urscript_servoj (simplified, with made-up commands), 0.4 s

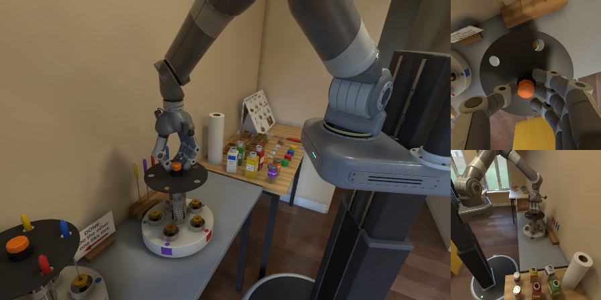R joints -42 49 -59 114 40 61 70, 550 -34 293, 0 1 -100, -71 -71 -1, 29, tips 0 -27 176, 30 20 177, 0 26 179, -30 20 177. Torso joints 934. Base. Camera 369 643 677, 3 -90 -44, -100 -6 5
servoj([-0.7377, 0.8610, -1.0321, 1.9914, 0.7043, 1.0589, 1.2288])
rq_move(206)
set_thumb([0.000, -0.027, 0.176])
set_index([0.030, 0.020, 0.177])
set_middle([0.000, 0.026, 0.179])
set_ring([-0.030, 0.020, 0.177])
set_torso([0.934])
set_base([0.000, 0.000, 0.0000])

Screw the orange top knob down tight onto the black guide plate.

servoj([-0.8429, 1.0375, -1.2183, 1.9977, 0.8235, 1.2677, 1.9750])
rq_move(231)
set_thumb([0.000, -0.016, 0.173])
set_index([0.030, 0.018, 0.177])
set_middle([0.000, 0.016, 0.175])
set_ring([-0.030, 0.019, 0.177])
set_base([0.000, 0.000, 0.0003])
